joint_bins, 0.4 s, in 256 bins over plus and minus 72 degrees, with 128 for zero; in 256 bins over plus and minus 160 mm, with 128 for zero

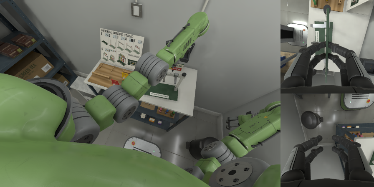R joints 40 -15 73 53 123 144 -7, 401 -466 149, 0 0 -100, 0 100 0, 25, tips 18 -20 147, 18 20 147, -18 21 147, -18 -20 146. L joints -25 57 35 12 107 146 -32, 631 4 296, -3 26 -96, 99 11 0, 0, tips 18 7 145, 18 -9 146, -18 -9 146, -18 6 146. Torso joints 802. Base. Head 19 61. Camera 97 19 791, 46 16 -87, 33 -94 0

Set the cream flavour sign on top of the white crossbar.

128 128 128 128 128 128 128 50 128 128 128 128 128 128 128 128 128 128 128 128 128 126 128 129 128 127 129 0 128 128 128 128 128 128 128 128 128 128 128 128 128 128 128 128 128 128
